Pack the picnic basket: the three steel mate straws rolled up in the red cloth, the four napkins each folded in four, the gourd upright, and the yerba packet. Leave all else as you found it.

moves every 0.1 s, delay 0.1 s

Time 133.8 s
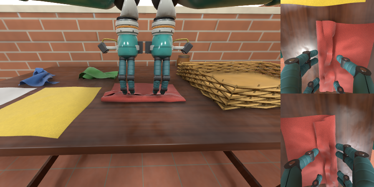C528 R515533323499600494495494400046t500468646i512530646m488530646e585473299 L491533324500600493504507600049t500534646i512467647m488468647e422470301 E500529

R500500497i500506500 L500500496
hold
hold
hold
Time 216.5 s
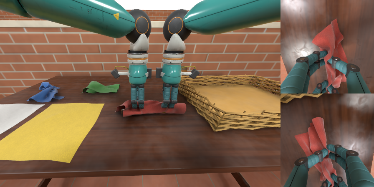C528 R524550323500600497494497400000t500494642i512507644m488507644e586475286 L498550324501600498506502600000t500507643i512493645m488493645e434475291 E500529

Ri500493498
Lm500508496
Rt500508497i500493497m500493497
Ri500493497
Rm500492497
Ri500492497
Rt500509496
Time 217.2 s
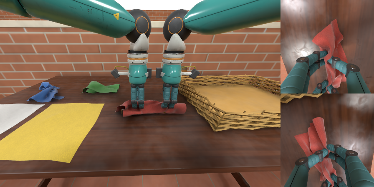C528 R524550323500600497494497400000t500494643i512507645m488507645e586475286 L498551324500600498506502600000t500507643i512493645m488493645e434475291 E500529

hold
R500501500m500491497 L500501500
R500503500i500491496 L500502500
R500506500 L499505500
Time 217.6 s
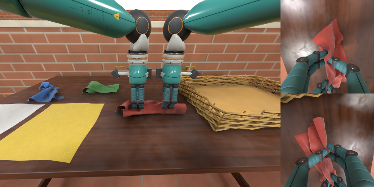C528 R524551323500600497494497400000t500494643i512507645m488507645e586475286 L498551324500600497506502600000t500507643i512493645m488493645e434475291 E500529

R500508500m500491496 L499507500
R500509500 L499508500
R500509500 L500509500
R501509500 L500508500
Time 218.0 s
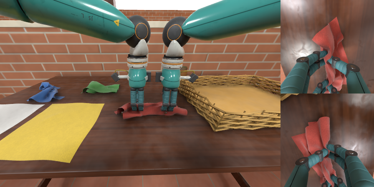C528 R524554323500600497494497400000t500494643i512507645m488506645e586477286 L498554324500600498506502600000t500507643i512493645m488493645e434476291 E500529

R501507500 L499506500
R500504500 L499504500
R500502500
hold
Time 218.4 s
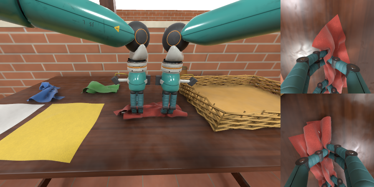C528 R524557323500600497494497400000t500494643i512507645m488506645e585479286 L498556324501600497506502600000t500507643i512493645m488493645e434478291 E500529

hold
hold
Rt500508497i500493497m500493497 Lt500493497i500506497m500507497
Rt500498499i500502499m500502499 Lt500503500i500498500m500497500
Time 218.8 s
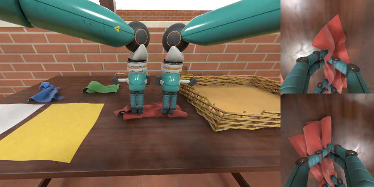C528 R524557323500600497494497400000t500494643i512507645m488506645e585479286 L498556324500600497506503600000t500507643i512493645m488493645e434478291 E500529

Rt500485502i500514501m500514501 L500501500t500515502i500487501m500486501
Rt500480502i500518501m500518501 Lt500519503i500483502m500482502
Rt500483502i500516501m500516501 Lt500516502i500485501m500485501
Rt500491501 Lt500508501
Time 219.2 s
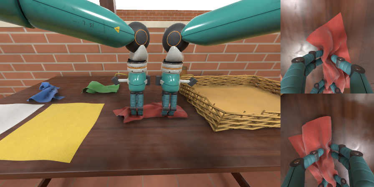C528 R524557323500600497494497400024t500479645i512520646m488520646e585479286 L498556324500600497506503600025t500522645i512480647m488480647e434478291 E500529

hold
hold
hold
hold
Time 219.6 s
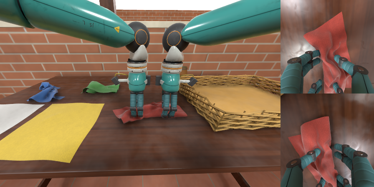C528 R524557323500600497494497400035t500474645i512526646m488526646e585479286 L498556324500600497506502600035t500527646i512474647m488475646e434478291 E500529

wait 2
R500496500 L500495500
R500490500 L500490500
R500484500 L500484500
R501481501 L499481500
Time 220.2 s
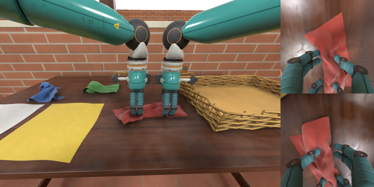C528 R524555323500600497494497400035t500474645i512526646m488526646e586478286 L498554324500600498506502600035t500527646i512474647m488475646e434477291 E500529

R503481504e503487500 L496482503501500500500
R505484507501499500500e503488500 L492485507
R508489511e503492499 L488489511
R510492514501500500500 L486493513
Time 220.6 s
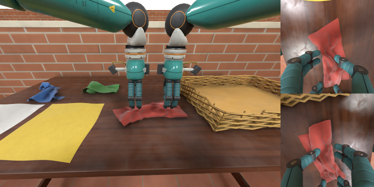C528 R526547325500600498495498400036t500474645i512526646m488526646e587473286 L496547325500600499506501600035t500527646i512474647m488475646e432472291 E500529

R511494515 L485495514501500500500
R511496515 L484497514
R511497515501500501500 L484498514
R511498514 L485498514
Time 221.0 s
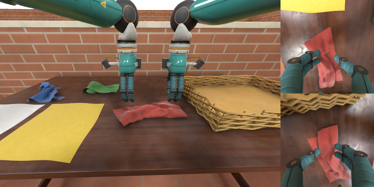C528 R531544332500600499495499400036t500474645i512526646m488526646e588471286 L489544331500600499506500600035t500527646i512474647m488475646e428471290 E500529

R509499512 L488499512501500501500
R506500509 L491500508
R503500504 L495500504
hold
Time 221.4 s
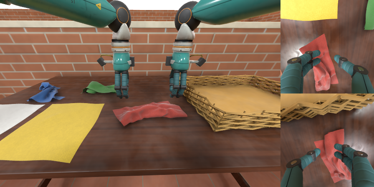C528 R534544337499600500495500400036t500474645i512526646m488526646e588472286 L484544336500600500506500600035t500527646i512474647m488475646e427471290 E500529

hold
hold
hold
R499500502500504500500 L500500499500504500500
R498500503500509500500 L499500498500509500500
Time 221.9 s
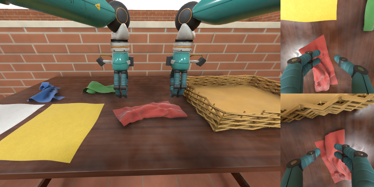C528 R535544337499600500494500400036t500474645i512526646m488526646e588472286 L483544336500600500506500600035t500527646i512474647m488475646e427471290 E500529

R496501504500514500500 L497501496500513500500
R496501505500517500500 L497501495499516500500
R496502506500518500500 L497502496499518500500
R496502506500518500500 L497502496500519500500
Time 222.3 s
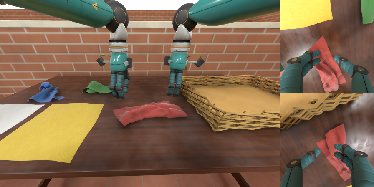C528 R533544339499600500472500404036t500474645i512526646m488526646e586472287 L482544335500600499528501596035t500527646i512474647m488475646e425471290 E500529

R496503505499519500500 L497503496500519501500
R497503505499519500500e492500502 L497503496500519501500
R497504504500518500500e494499502 L498504496500518500500
R497505504500518500500t500501500 L498505497500518500500i500501500
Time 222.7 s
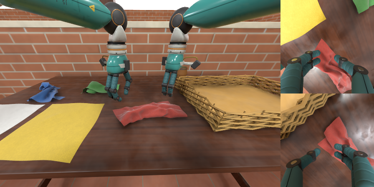C528 R531545341499600499446499416036t500474645i512526646m488526646e582473288 L481545333499600500554501584035t500527646i512474647m488475646e424471289 E500529

R497506504500519500500t500501500i500499500 L498506497499518500500
R498506504500519500500t500501500 L499506498499519500500
R498506503500518500500t500499500 L499507498500519500500
R498507502500518501500t500499500 L499507498500518501500
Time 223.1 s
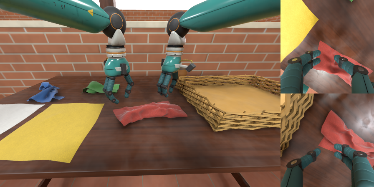C528 R530548343499600499424499435034t500474645i512525646m488526646e580474288 L480548332499600499576501565035t500527646i512475646m488475646e423472289 E500529

R498507502500519501500 L499507498500518501500
R499508501500518500500 L499508498500518500500
R499509501500518500500 L499509499500519500500
R500510501500518500500 L499509500500517500500
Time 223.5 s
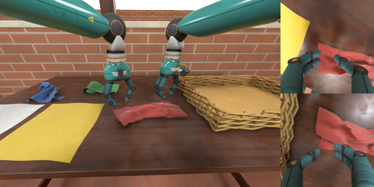C528 R530551344498600499409498458035t500473645i512525646m488526646e578477289 L480551331498600499591502541035t500527646i512475646m488475646e422474289 E500529

R500513501500513500500 L501513500499513500500
R500516500500507500500e495506500 L501517500500508500500
R500516500500503500500e496505500 L500516500
R500511500 L499511500
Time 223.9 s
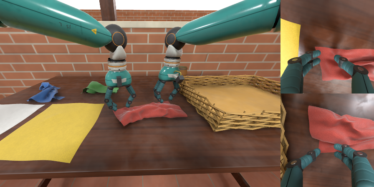C528 R530558344499600499403498475035t500473645i512525646m488526646e577480288 L480558331498600499597502525035t500527646i512475646m488475646e423477289 E500529

R500507499 L500507499
R500502500500500500500
hold
L500500500
hold
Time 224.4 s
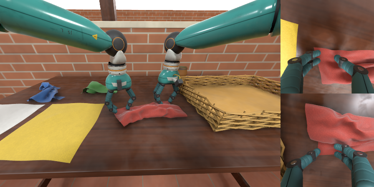C528 R529560344498600499403498475035t500473645i512525646m488526646e576481288 L480560331498600500597502525035t500527646i512475646m488475646e424479289 E500529

R500501500 L500502500
R501503500 L500503500
R500504500 L500504500
R500504500 L500504500
R500503500 L500504500
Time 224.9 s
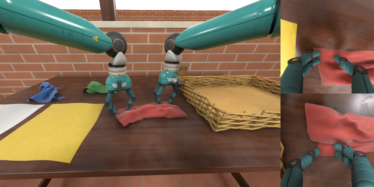C528 R530561344498600499403498475035t500473645i512525646m488526646e576482288 L480561331498600500597502525035t500526645i512475646m488475646e424480289 E500529

R500504500 L499504500
hold
Ri500500501 L499504500499500501500
R499504500m500499501 Li500499500
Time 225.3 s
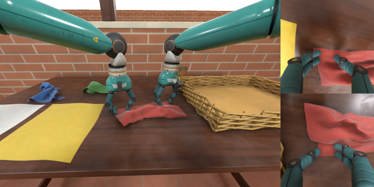C528 R530561344499600500403499475035t500474645i512525646m488526646e575482288 L480561331498600500597501525034t500526645i512475646m488475646e424480289 E500529

Lm500501501
Ri500501501
Rt500502500i500499500m500499500 L499504500t500499500i500501500m500501500
Rt500507499i500495499m500495499 Lt500494499i500505499m500505499
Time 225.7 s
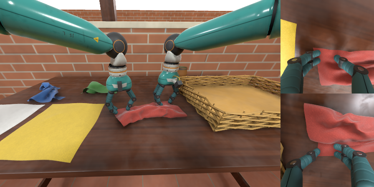C528 R529561344498600499403498475035t500473645i512524646m488525647e575482289 L480561331498600499597502525034t500526645i512475646m488475647e424480289 E500529

R500503500499500501500t500512497i500492498m500491498 L499503500t500489497i500509498m500508498
R500503500t500514496i500490497m500490497 Lt500488497i500510498m500509498
Rt500511497i500492498m500492498 L499502501500500502500t500490497i500508498m500508498
R501501500500500501500t500507499i500494499m500493499 Lt500492498i500506499m500506499
